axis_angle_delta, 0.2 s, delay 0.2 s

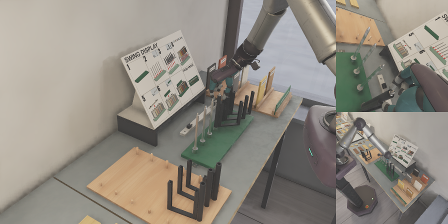R 414 -342 166, 4 2 -100, 92 38 4, 15, tips 15 26 124, 15 68 125, 6 43 74, -10 40 66, -21 39 59. Base. Camera 393 773 773, 17 -83 -53, -98 -21 1

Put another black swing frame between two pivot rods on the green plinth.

position: -0.1 1.4 4.7; gripper: 1.5; thumb: 0.0 -0.1 0.0; index: 0.0 -0.1 0.0; middle: 0.0 0.1 0.0; ring: 0.0 0.0 0.0; little: 0.0 0.0 0.0
base: 0.0 0.0 0.0
